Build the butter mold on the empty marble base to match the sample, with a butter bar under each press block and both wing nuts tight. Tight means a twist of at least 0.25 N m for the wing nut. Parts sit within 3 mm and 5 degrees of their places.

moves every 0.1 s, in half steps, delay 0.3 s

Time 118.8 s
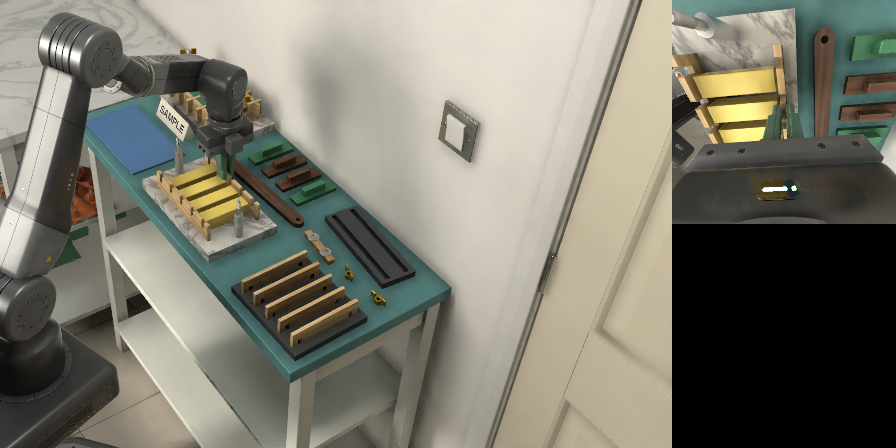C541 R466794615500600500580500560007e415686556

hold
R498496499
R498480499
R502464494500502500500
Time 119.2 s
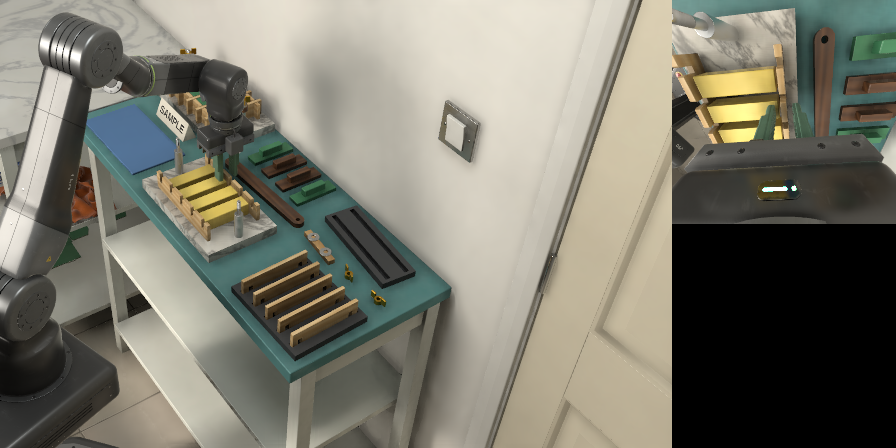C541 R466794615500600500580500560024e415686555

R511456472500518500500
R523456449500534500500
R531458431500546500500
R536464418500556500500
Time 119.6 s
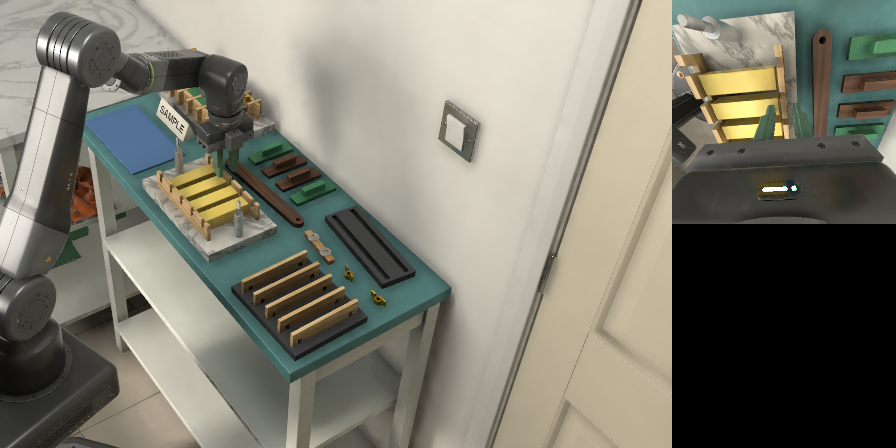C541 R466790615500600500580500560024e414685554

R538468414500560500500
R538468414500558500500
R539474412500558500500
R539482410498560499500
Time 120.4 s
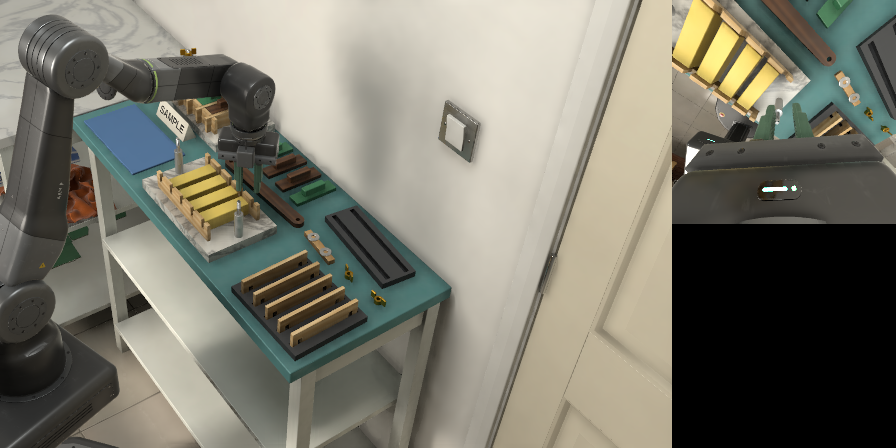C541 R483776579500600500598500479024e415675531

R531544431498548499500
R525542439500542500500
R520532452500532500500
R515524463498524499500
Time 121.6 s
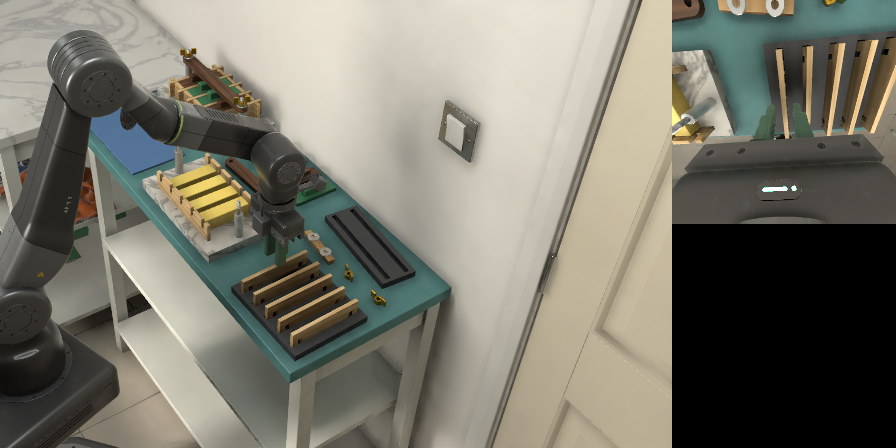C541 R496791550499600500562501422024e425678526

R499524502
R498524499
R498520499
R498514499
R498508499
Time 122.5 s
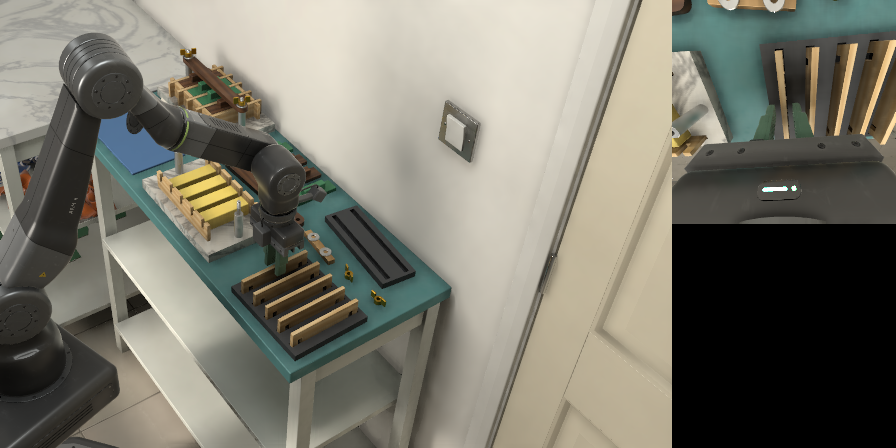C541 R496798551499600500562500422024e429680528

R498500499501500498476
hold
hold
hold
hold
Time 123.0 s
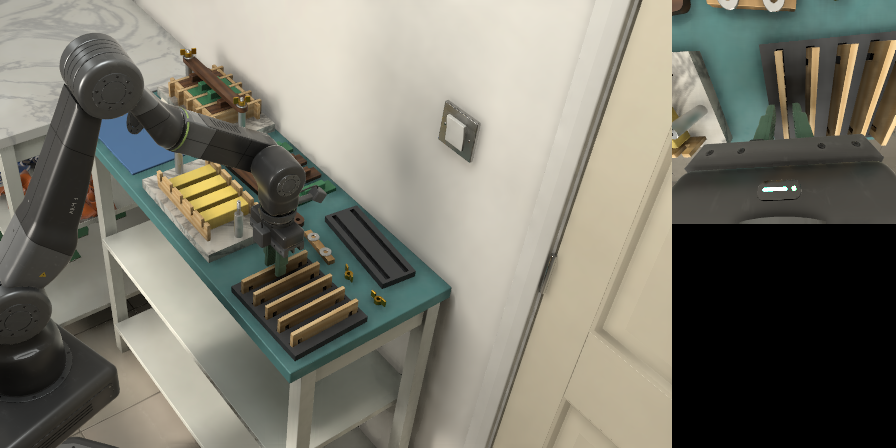C541 R496798551500600500562500422024e429680528

hold
R496488498
R496472498
R490454509
R481442525
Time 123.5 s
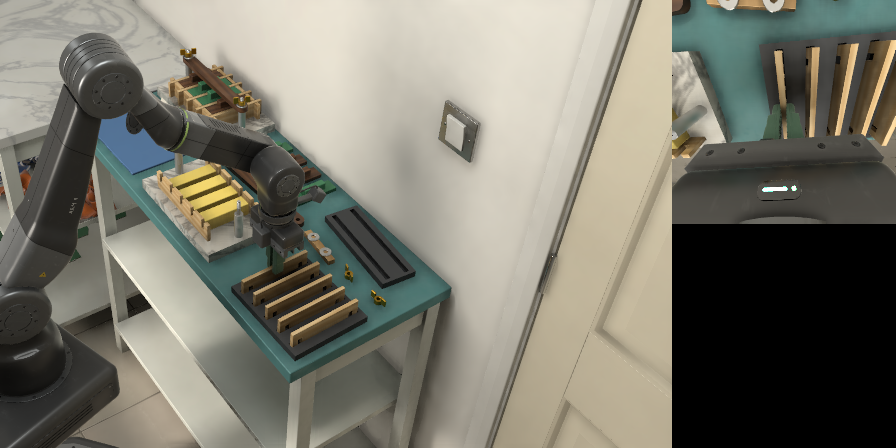C541 R496798551500600500562500422007e428679528

R469436539
R457434552499502502500
R451434560
R452436563500500500500
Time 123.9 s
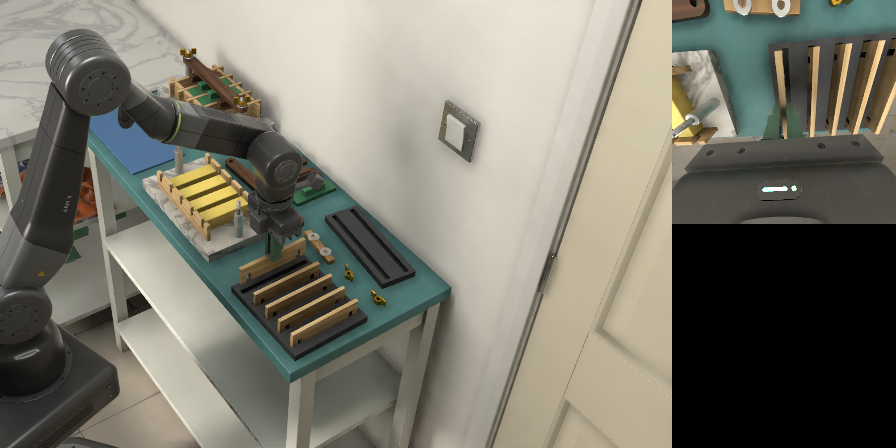C541 R493788554500600500562500422007e421676526

R450442564
R447448567
R444466572500502500500
R440486577
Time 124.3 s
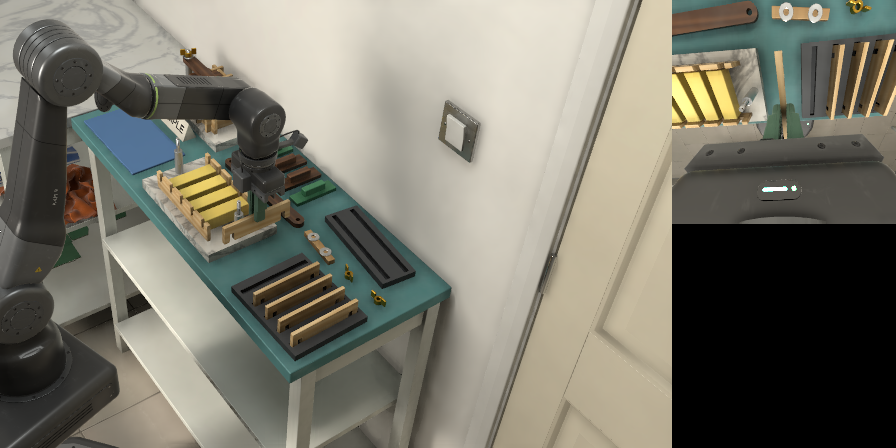C541 R483774567500600500562500421007e411673526

R439502579
R439510579
R440514577
R438514576
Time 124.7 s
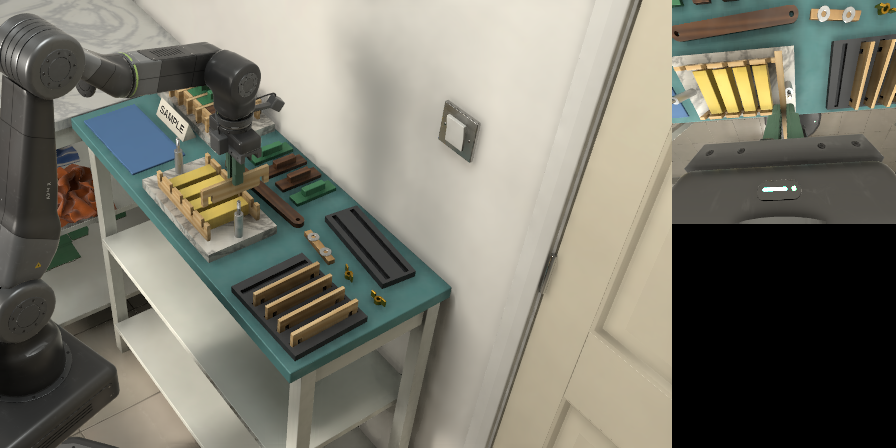C541 R471768584501600499561499421007e406673530

R437514578502502501500
R439514579
R444516572
R451522562
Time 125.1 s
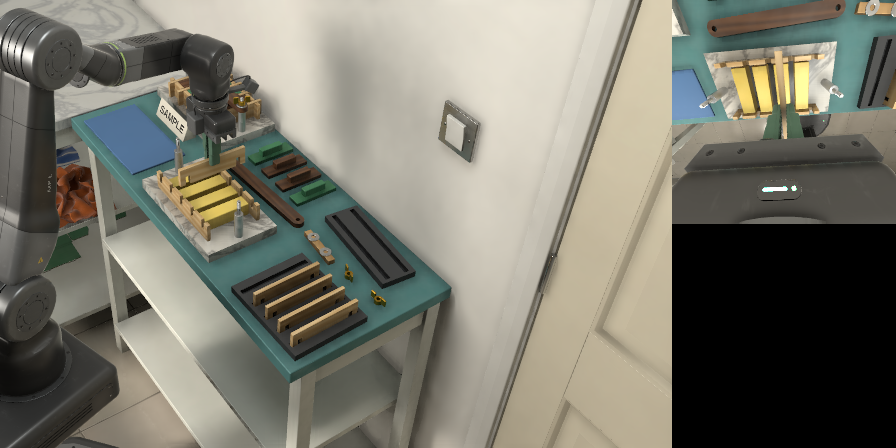C541 R458771601501600499561499421007e403675538

R464528546
R479536526
R490532509
R497522501
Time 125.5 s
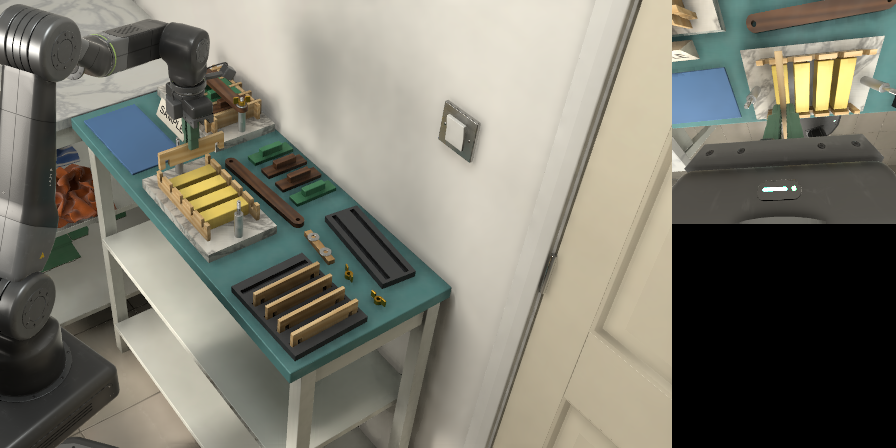C541 R446776617500600499560499420007e402678547

R499510497
R501504498
R501500498
hold
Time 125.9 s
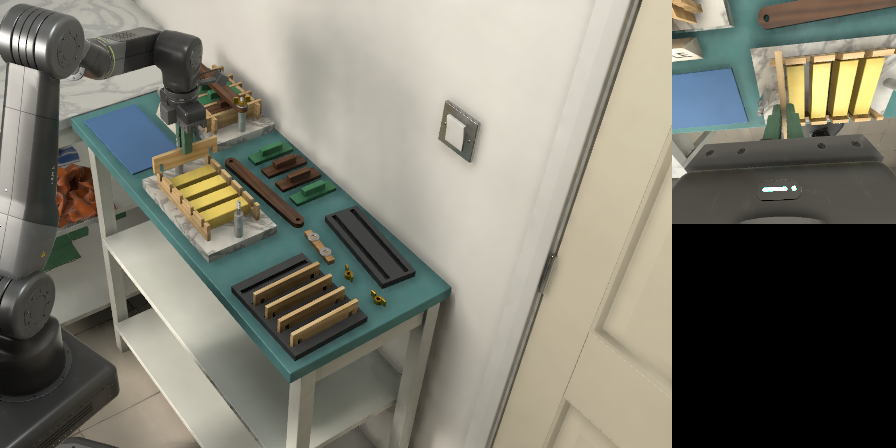C541 R444782619500600500560500420007e402679549

hold
hold
hold
R502498496
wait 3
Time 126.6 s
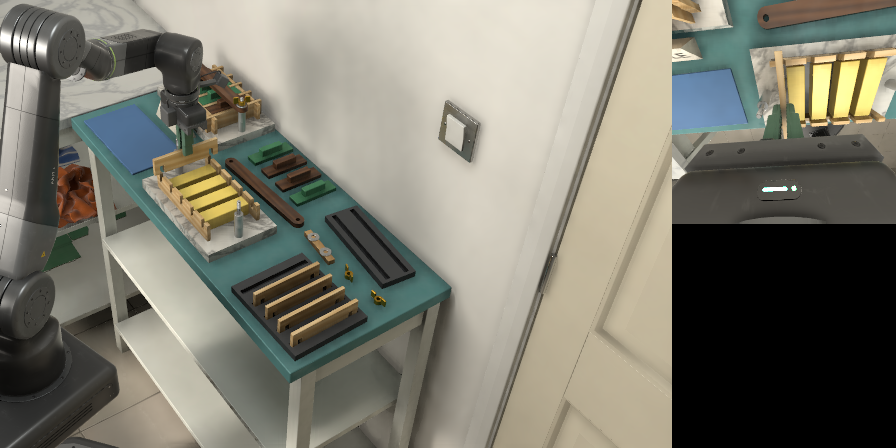C541 R444782619500600500560500420007e402679549

R501510498
R501524498
R499532497
R499532497
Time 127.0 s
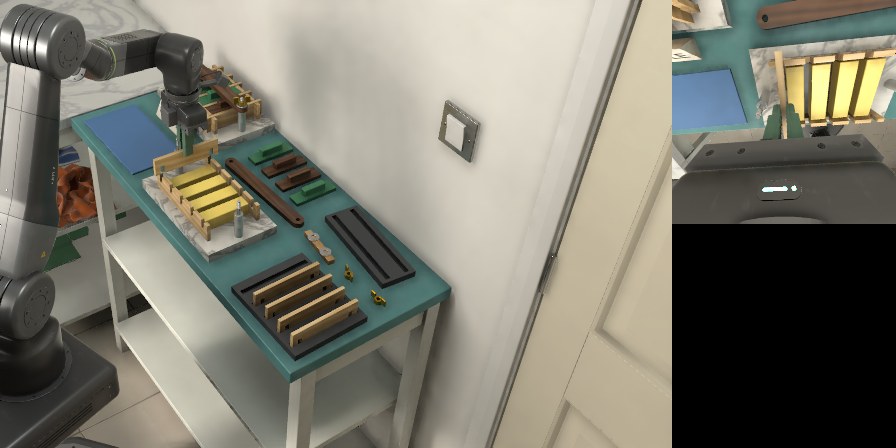C541 R445783619500600500560500420007e402680550

R499530497
R499524497
R499518497
R499512497
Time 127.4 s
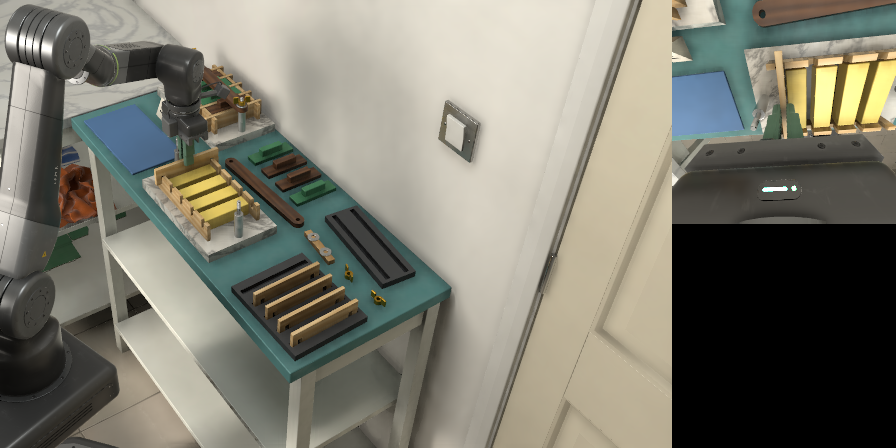C541 R445791619500600500560500420007e404681553

R501508498
R501504498
hold
hold
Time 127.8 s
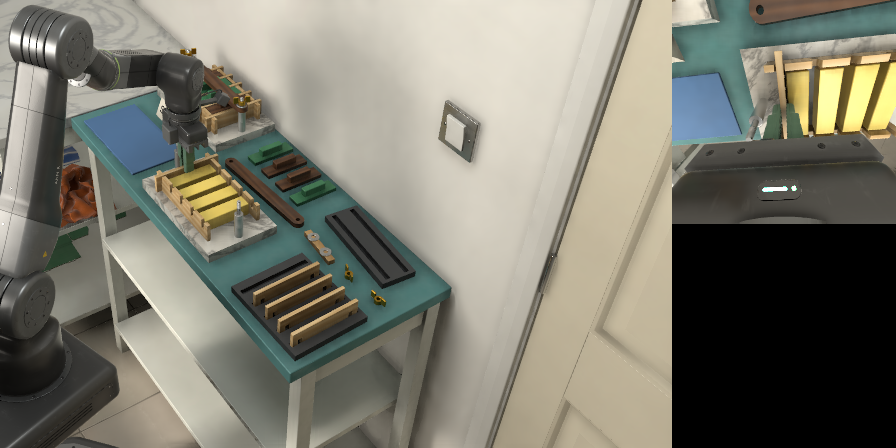C541 R445794619500600500560500420007e404682554

R499500497500500500515
R499500497500500500511
hold
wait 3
R499490497
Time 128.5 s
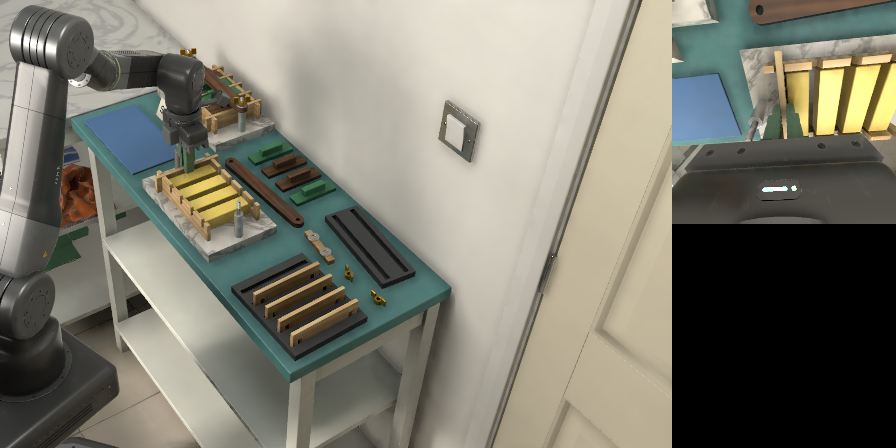C541 R445794619500600500560500420020e404682554

R499472497
R503452493
R512440481
R529444462
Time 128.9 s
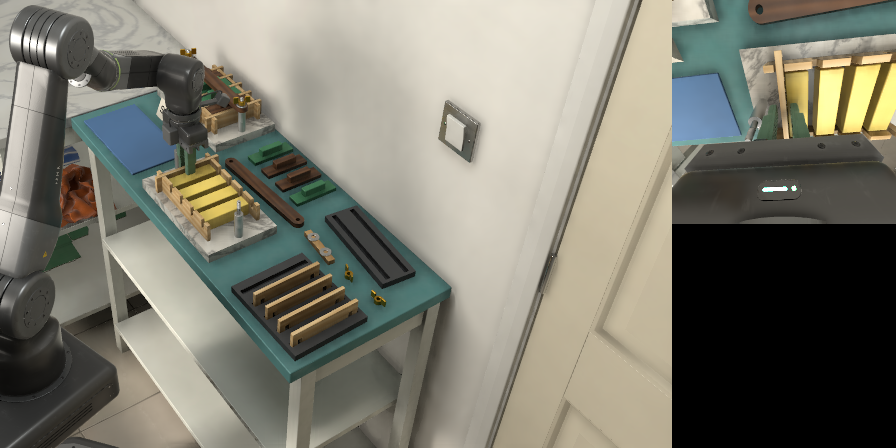C541 R445793619500600500560500420018e404682553

R548462437
R559478420
R560482417
R560482417
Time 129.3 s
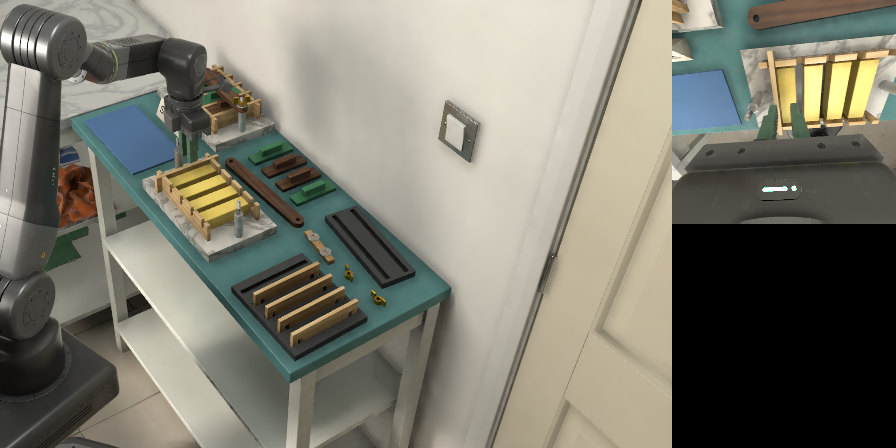C541 R449781613500600500560500420018e404677544

R560484417
R560486417498498499500
R560488417
R560492417
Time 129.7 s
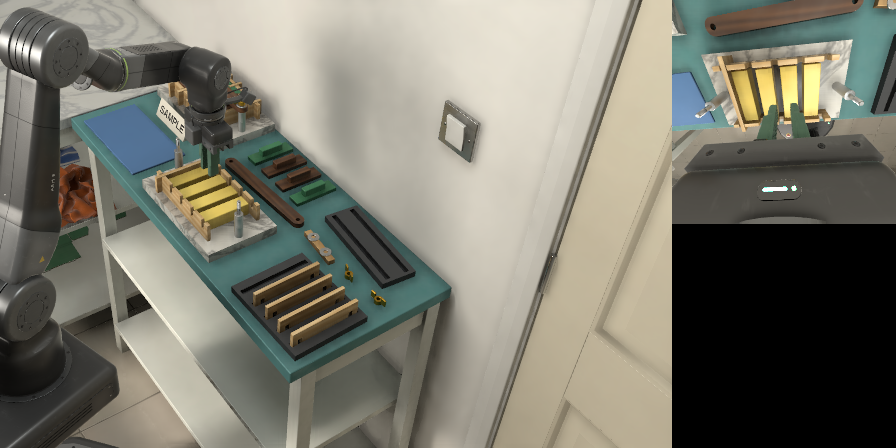C541 R461778597500600500560500420018e406675537

R562498418
R560510419
R559524420
R558532422
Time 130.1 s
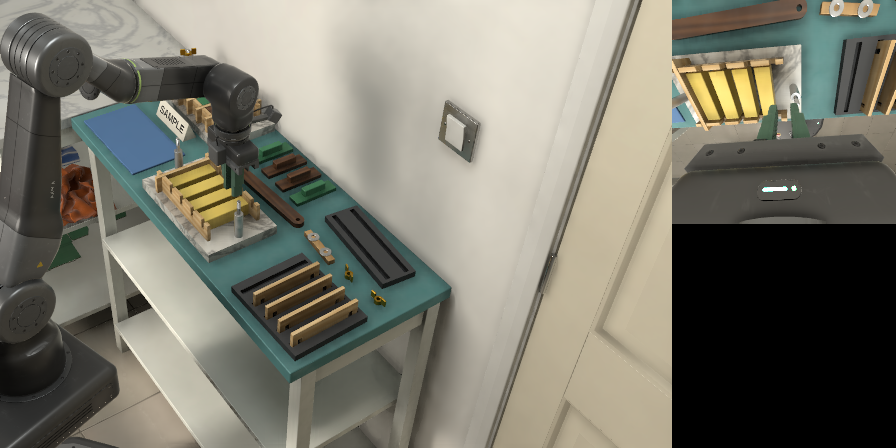C541 R474776579500600500561500421018e410673530

R556538422500498500500
R552538426
R546534435
R539528447
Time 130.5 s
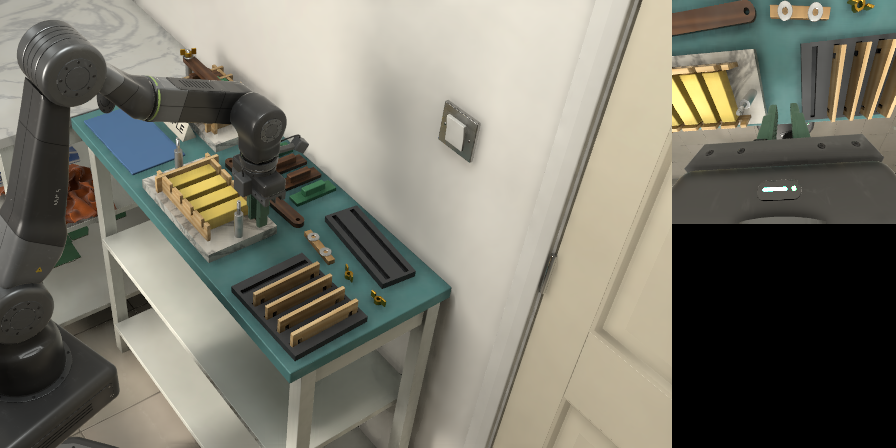C541 R489781560500600500561500421018e419675526

R530522458
R521514470
R513508479
R505504489
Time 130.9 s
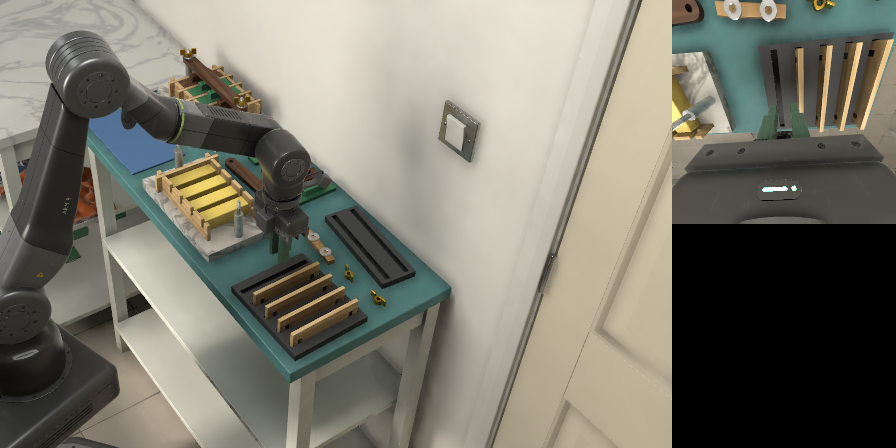C541 R499789546499600500562501421018e427678524

hold
hold
hold
hold
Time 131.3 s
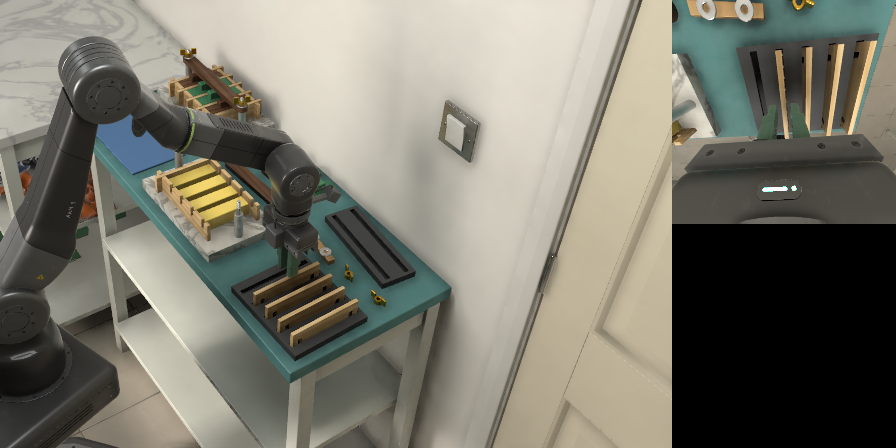C541 R502791542500600500562500421018e429679524

R497498501
R495498502
hold
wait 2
R499508497500500500504
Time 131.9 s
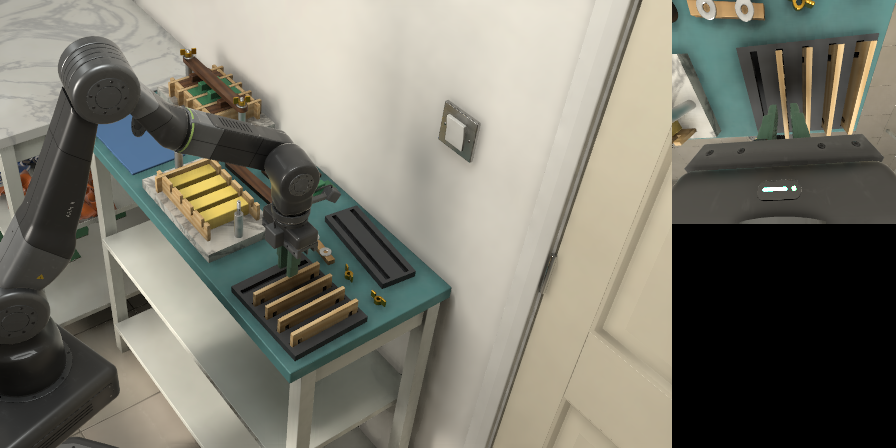C541 R502791543500600500562500421018e429678524

R501518498
R500524500
R498524499
R496520498
R498514499
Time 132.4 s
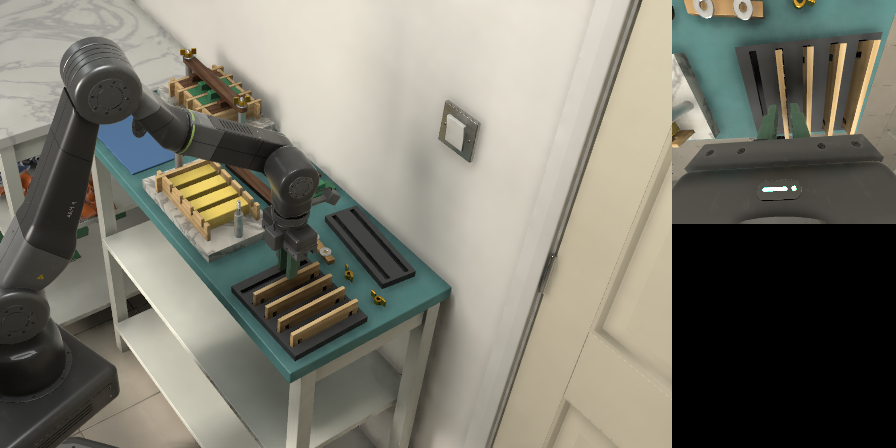C541 R502793543500600500562500421018e430679524

R497508501
R497504501
hold
R498500499
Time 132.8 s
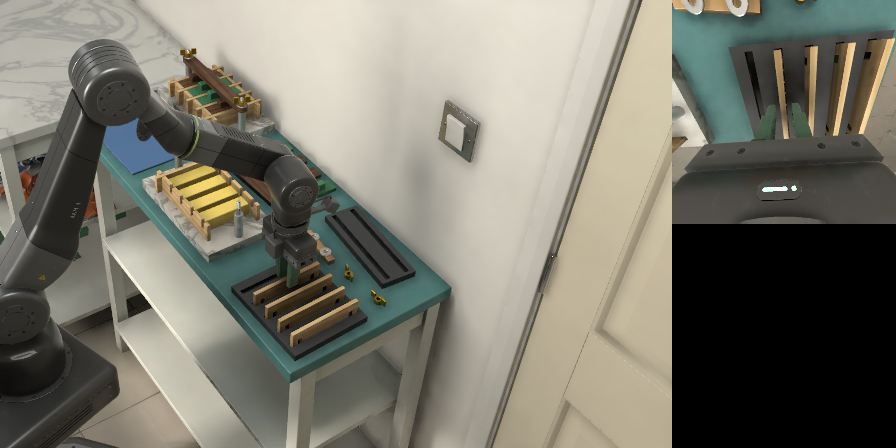C541 R502798543500600500562500421022e432681526

hold
hold
R498498499501500498478
hold
R496498498500500500500
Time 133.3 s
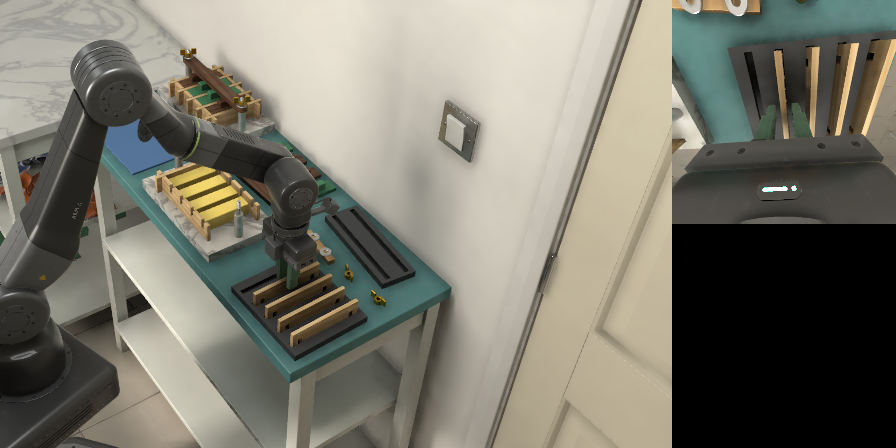C541 R502798543500600500562500421022e433681526

hold
R498498499
hold
R498494499
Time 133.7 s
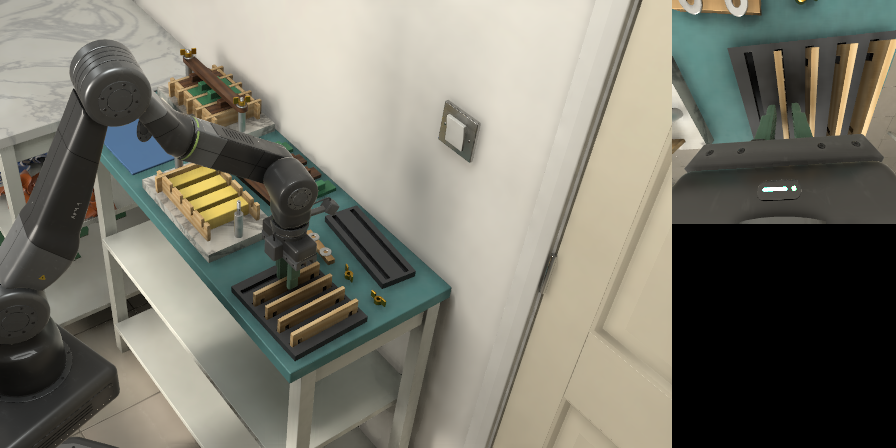C541 R502798543500600500562500421007e432681526

R498480499
R495462502
R483448521
R468442541
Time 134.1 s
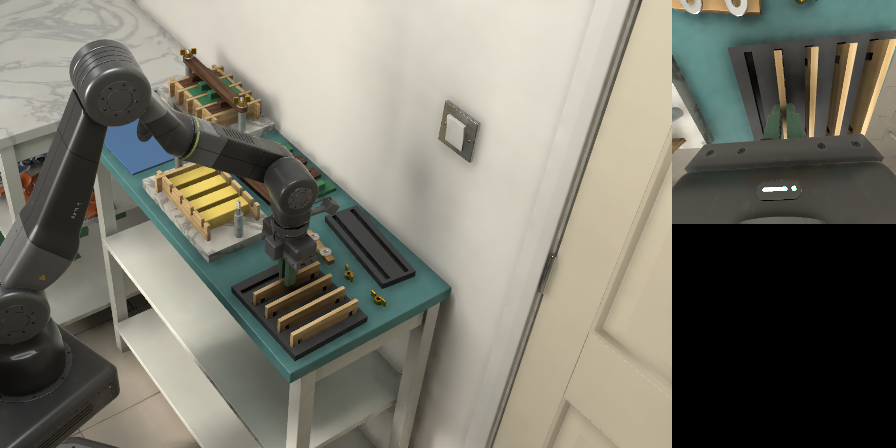C541 R502797543500600500562500421007e432680525

R453440556
R445442566
R442444571
R443444574
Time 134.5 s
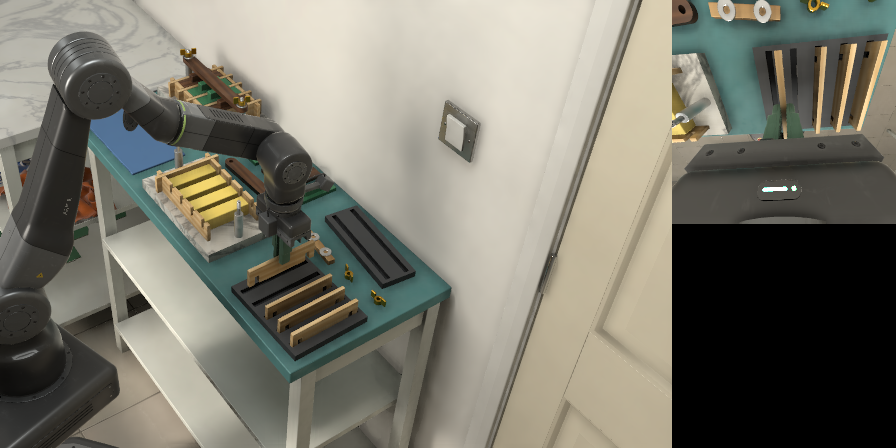C541 R496785551500600500562500421007e422676525

R443446574500502500500
R442450573
R438466576
R437486580
